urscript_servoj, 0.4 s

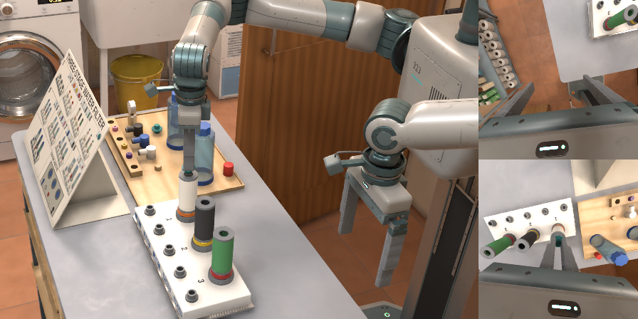R joints 97 30 -94 93 -84 89 -100, 640 -135 198, 0 0 -100, -29 -96 0, 14. L joints -24 130 28 122 -59 70 -136, 467 353 306, 0 0 -100, 0 -100 0, 128. Torso joints 759. Base. Camera 1021 1113 1110, -31 -76 -57, -94 34 6
servoj([1.6951, 0.5166, -1.6422, 1.6260, -1.4619, 1.5531, -1.7425]) # right
rq_move(227) # right
servoj([-0.4153, 2.2695, 0.4808, 2.1271, -1.0337, 1.2225, -2.3677]) # left
rq_move(0) # left
set_torso([0.759])
set_base([0.000, 0.000, 0.0000])

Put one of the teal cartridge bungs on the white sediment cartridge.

servoj([1.6753, 0.5153, -1.6496, 1.6276, -1.4799, 1.5365, -1.7400]) # right
rq_move(255) # right
